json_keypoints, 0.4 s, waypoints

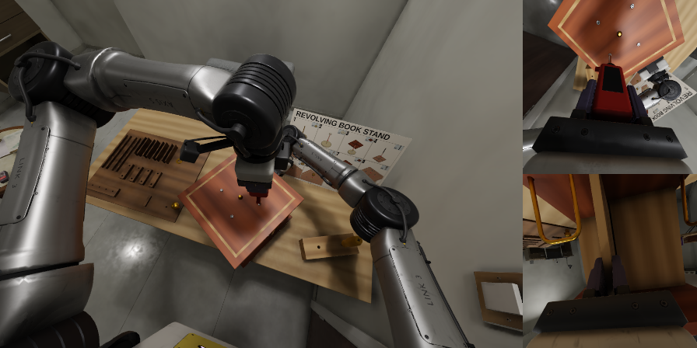R 481 99 189, -72 39 -57, -47 -88 0, 12. L 369 70 451, 0 -1 -100, 98 19 0, 42. Base. Head 17 63. Camera 220 19 766, 43 13 -89, 30 -95 0
{"right": {"points": [567.8, 52.6, 257.4, 488.9, 113.3, 188.6, 473.7, 85.2, 188.6]}, "left": {"points": [369.4, 71.0, 570.7, 399.3, 76.4, 450.6, 338.6, 64.3, 450.9]}, "base": [0.0, 0.0, 0.000], "head": [0.302, 1.101]}

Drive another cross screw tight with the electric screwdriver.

{"right": {"points": [567.7, 54.0, 257.4, 488.3, 113.1, 188.0, 474.5, 87.4, 188.0]}, "left": {"points": [368.3, 72.3, 568.7, 394.2, 76.9, 448.7, 342.6, 67.6, 448.7]}, "base": [0.3, 0.0, 0.000]}
